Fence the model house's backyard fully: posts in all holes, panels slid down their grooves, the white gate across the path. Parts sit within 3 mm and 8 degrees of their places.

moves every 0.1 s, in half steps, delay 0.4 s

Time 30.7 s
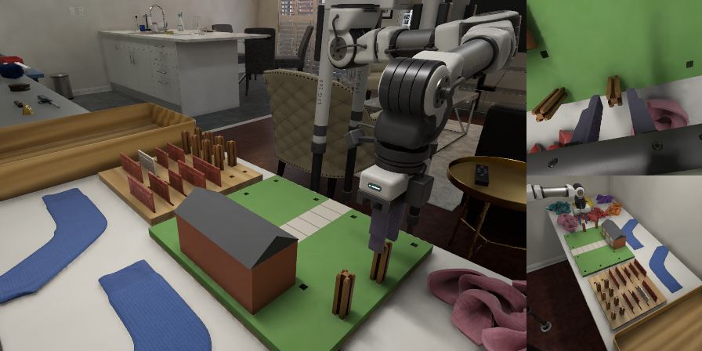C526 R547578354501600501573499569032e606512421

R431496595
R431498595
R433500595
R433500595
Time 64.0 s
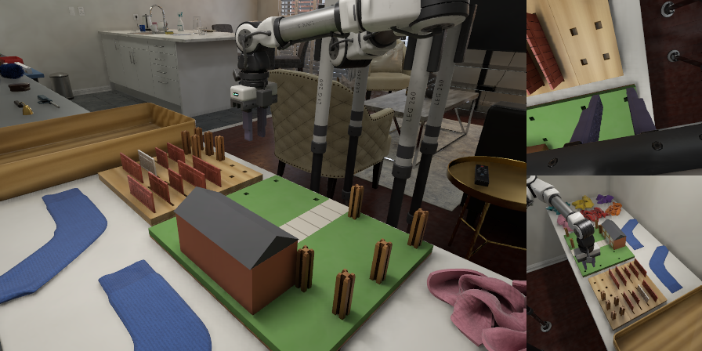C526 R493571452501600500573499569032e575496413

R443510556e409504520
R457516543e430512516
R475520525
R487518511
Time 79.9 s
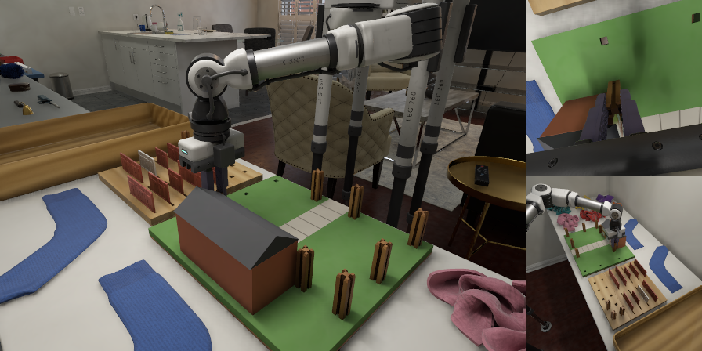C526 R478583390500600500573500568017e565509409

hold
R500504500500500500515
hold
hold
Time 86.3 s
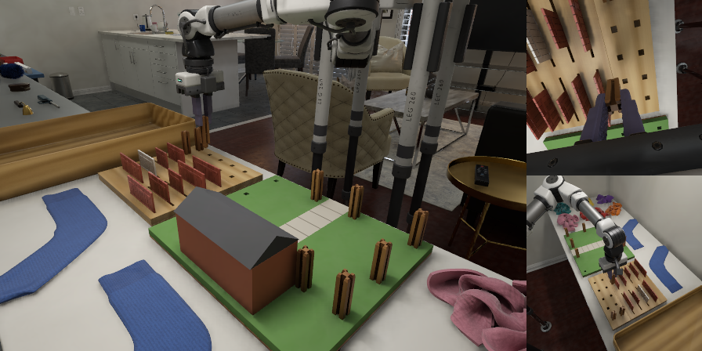C526 R461565458500600500573500568017e538494416

R511506388
R511512388
R508522394
R507534402
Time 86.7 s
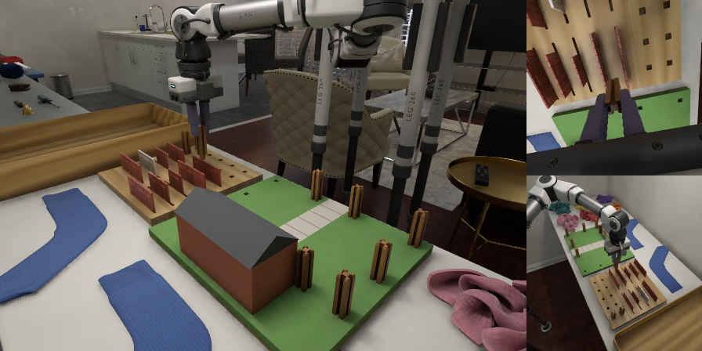C526 R463564434500600500573500568017e549496413

R505544422
R504550448
R501544472
R499534490
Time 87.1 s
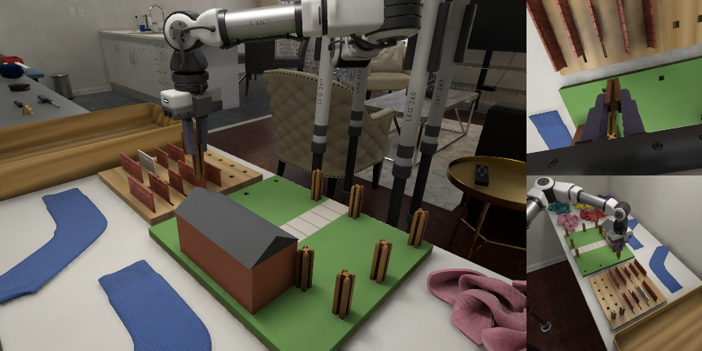C526 R466567412500600500573499568017e555500411

R498520498
R500508500
hold
hold
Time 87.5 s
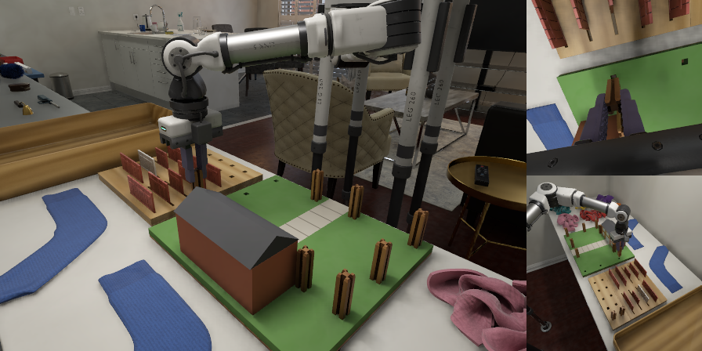C526 R467577402500600500573500568017e556506410

hold
R500502502
R500506502
R500510500
R500512500
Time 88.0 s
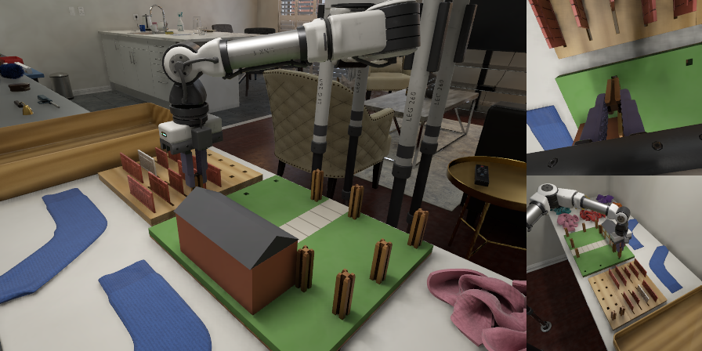C526 R467579401500600500573500568017e555507410

R500512500
R500510500
R500510500
R500512500
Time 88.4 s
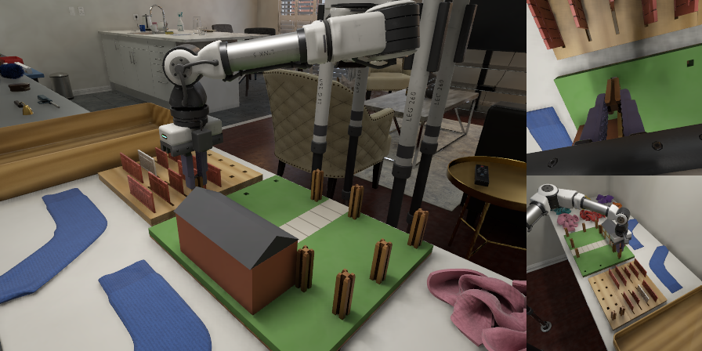C526 R467580402500600500573500568017e555508410

R500512500
R500512500
R500508500
hold
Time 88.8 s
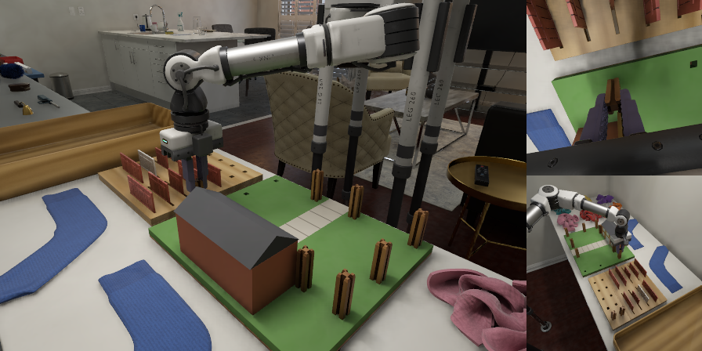C526 R467582402500600500573500568017e555509409

R500500500
hold
hold
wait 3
R500500500500500500515
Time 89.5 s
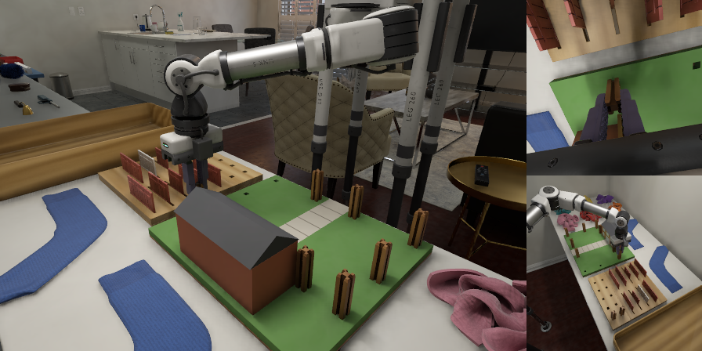C526 R467584402500600500573500568017e555510409

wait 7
R500492500
R500478500
R499462506
R496450514
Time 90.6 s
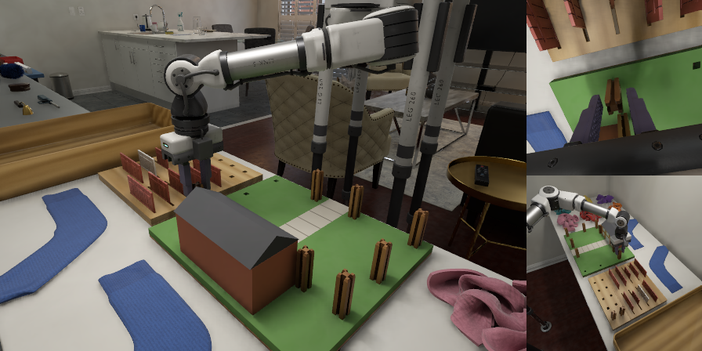C526 R467584402500600500573500568032e555510409

R490450535
R480464568
R473480594
R470492605
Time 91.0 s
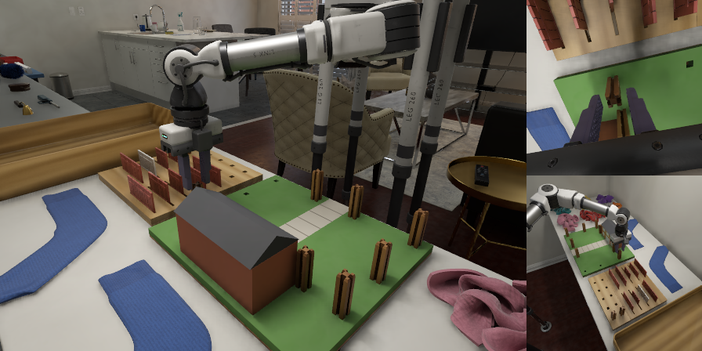C526 R467578402500600500573500568032e555508410

R469498609
R469498609
R469498609
R469498609
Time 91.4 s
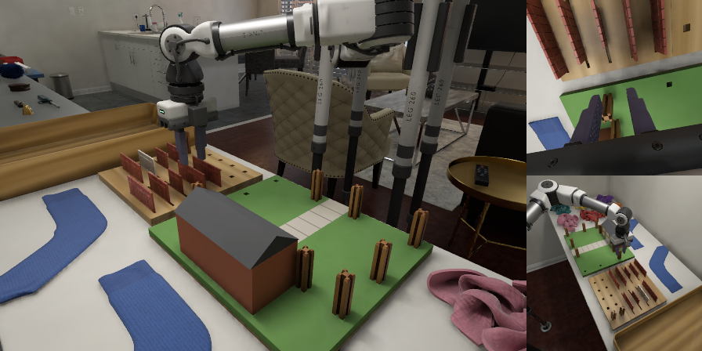C526 R462572417500600500573500568032e552503411

R469500609
R470500607
R469500609
R469498609
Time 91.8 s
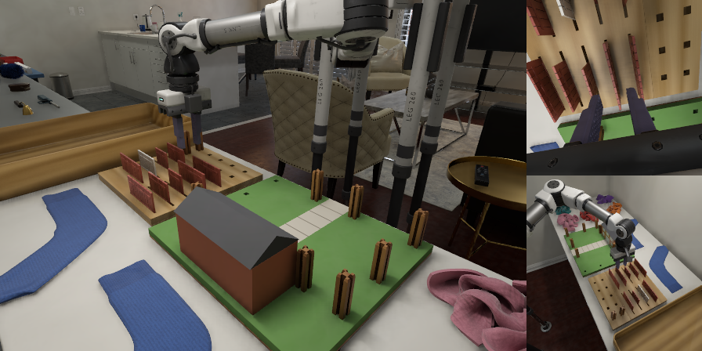C526 R455571440500600499573500568032e542501413

R470498607
R472500602
R476504590
R480512572
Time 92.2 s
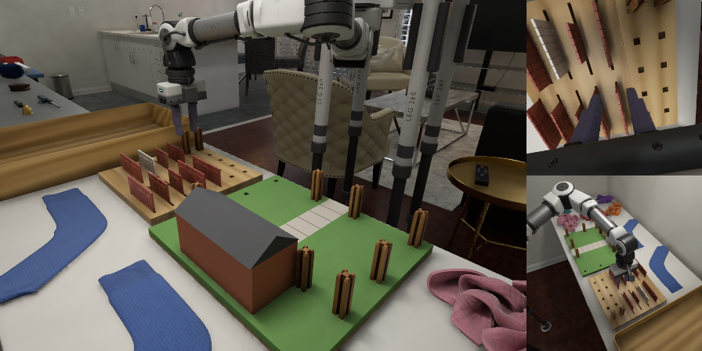C526 R449571463500600499573500568032e528499418

R484518551
R491520527
R497516512
hold
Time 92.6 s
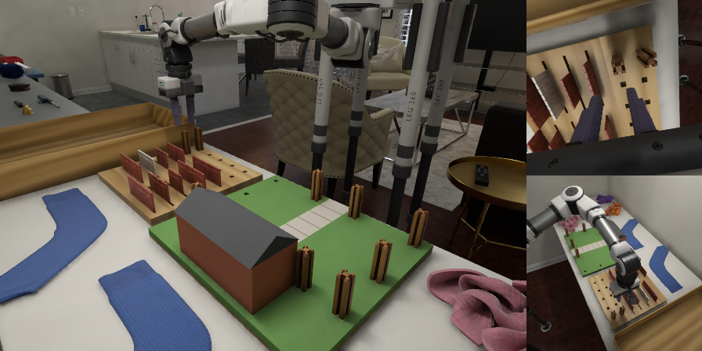C526 R443572483500600499573500568032e513499426

hold
hold
R500512500
R500526500
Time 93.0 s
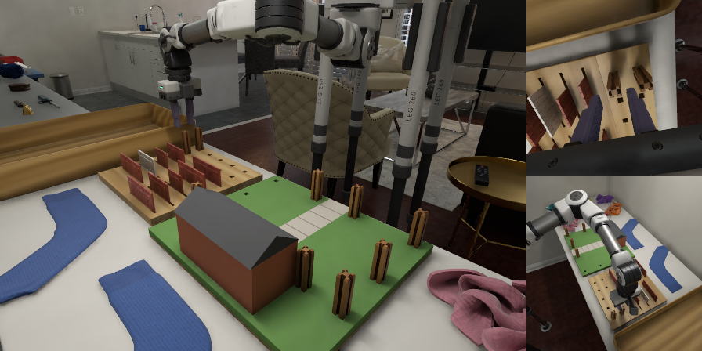C526 R441575488500600499573500568032e507501429

R500536500
R500538500
R500532500
R500522500
hold
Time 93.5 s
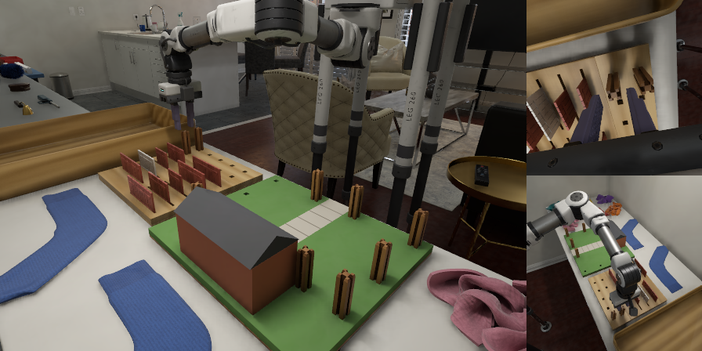C526 R441578488500600500573500568032e507502429

R500502500
R500500500500500500468
hold
hold
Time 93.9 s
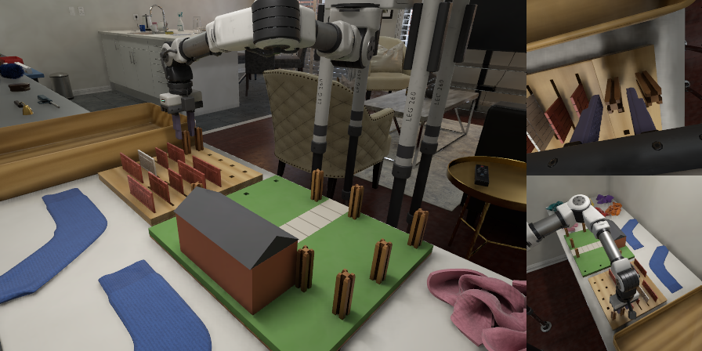C526 R441584488500600500573500568032e506505429

hold
hold
hold
R500498500
R500482500
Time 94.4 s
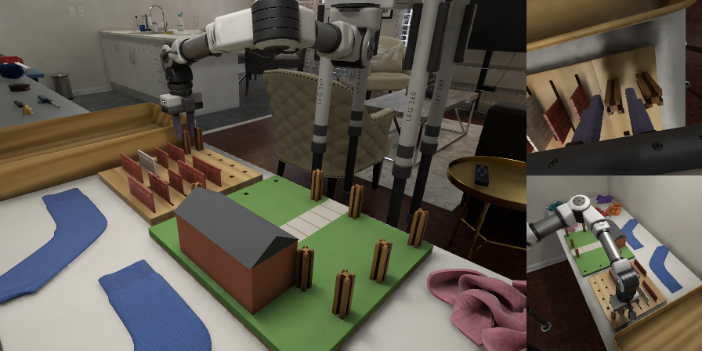C526 R441585488500600500573500568022e506505429

R500464496
R508446487
R519440474
R540450448
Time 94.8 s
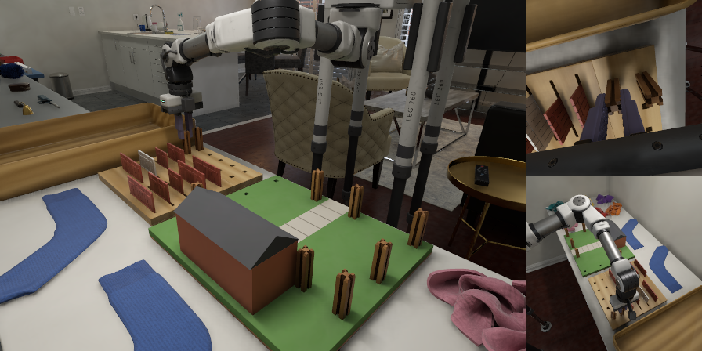C526 R441585488500600500573500568017e506505429

R557468424
R567484409
R569494407
R571502407
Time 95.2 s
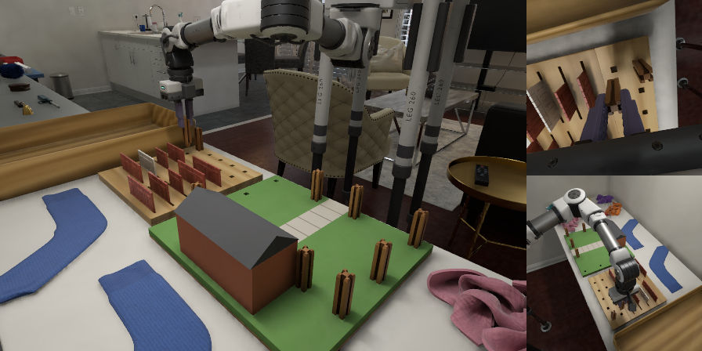C526 R444573485500600500573501568017e510500427

R569504407
R569502407
R569502407
R569502407
